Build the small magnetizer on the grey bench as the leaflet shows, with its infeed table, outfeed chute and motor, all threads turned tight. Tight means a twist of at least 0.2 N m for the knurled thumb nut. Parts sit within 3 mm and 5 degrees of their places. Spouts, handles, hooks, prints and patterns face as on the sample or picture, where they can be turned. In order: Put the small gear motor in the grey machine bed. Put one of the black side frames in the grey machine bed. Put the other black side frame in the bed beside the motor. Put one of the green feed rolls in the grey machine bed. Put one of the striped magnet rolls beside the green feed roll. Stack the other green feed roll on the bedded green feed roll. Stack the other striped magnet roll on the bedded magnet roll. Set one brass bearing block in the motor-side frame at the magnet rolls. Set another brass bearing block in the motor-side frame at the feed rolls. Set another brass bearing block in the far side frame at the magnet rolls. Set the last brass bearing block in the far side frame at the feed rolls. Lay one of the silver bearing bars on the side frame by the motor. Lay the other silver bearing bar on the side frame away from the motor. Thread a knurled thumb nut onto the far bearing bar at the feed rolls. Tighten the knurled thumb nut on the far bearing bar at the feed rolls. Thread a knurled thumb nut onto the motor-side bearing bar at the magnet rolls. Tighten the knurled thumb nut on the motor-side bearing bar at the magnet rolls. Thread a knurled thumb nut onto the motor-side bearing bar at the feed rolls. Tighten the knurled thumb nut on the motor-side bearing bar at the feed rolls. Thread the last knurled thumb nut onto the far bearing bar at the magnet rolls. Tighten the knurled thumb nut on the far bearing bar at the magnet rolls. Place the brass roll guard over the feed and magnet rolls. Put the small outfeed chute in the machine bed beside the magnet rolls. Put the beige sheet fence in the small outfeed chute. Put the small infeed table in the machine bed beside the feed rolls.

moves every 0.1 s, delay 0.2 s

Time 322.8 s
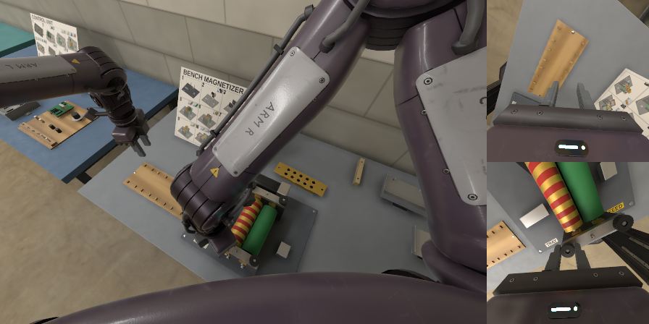C554 R486637285500600500553501415026e533510299 L420631357500600500508500600036e404532288

R502499498500554501500
R502499498500555501500e509515511
R502499498500555501500
R501499498499555500500
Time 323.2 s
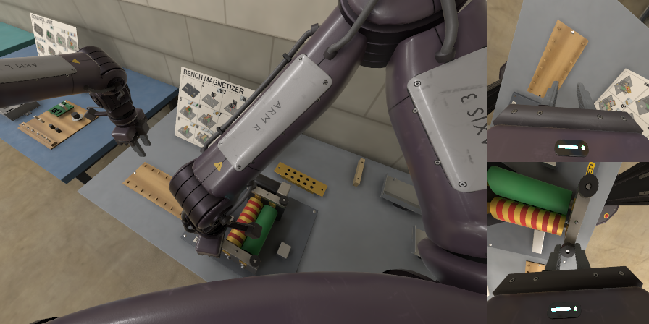C554 R486637285500600500474500403026e537517305 L420631356500600500508500600036e404532288

R501499498499555500500e507515509
R501499497500554501500
R501499497500554501500
R501499497499554501500
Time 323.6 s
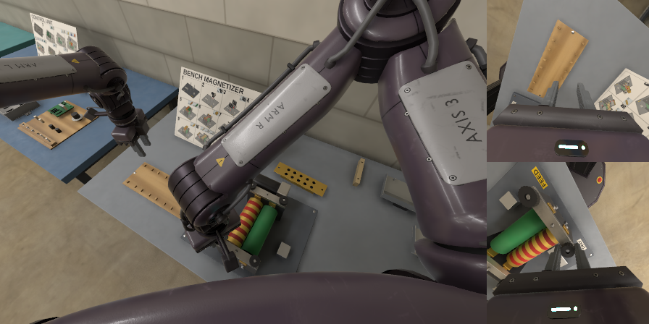C554 R486637285500600501411500455026e540523309 L420631356500600500508500600036e404532288

R501499497499554501500e508513506
R500500497499555501500
R500500497500555501500
R500500497500555501500
